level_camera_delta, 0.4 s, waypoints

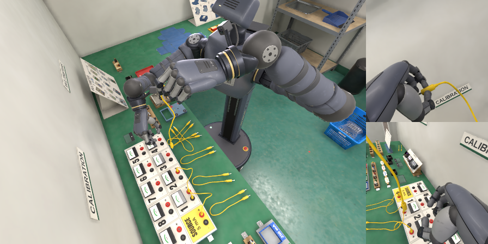R -161 622 380, 47 87 -14, -28 0 -96, 12, tips 18 28 106, 17 66 108, 6 43 74, -10 41 66, -21 39 60. L -66 297 291, -65 75 -8, 69 63 35, 0, tips 19 -36 106, 19 -56 107, 6 -45 63, -10 -43 56, -22 -42 51. Base. Camera 975, -7 81 59, 100 9 0

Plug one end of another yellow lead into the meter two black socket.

R551527473497500501500t500499500i501500500m500500501r500500500l501500499 L500500500t502483491i505519484m500500500r500500500l500500500 B500500500
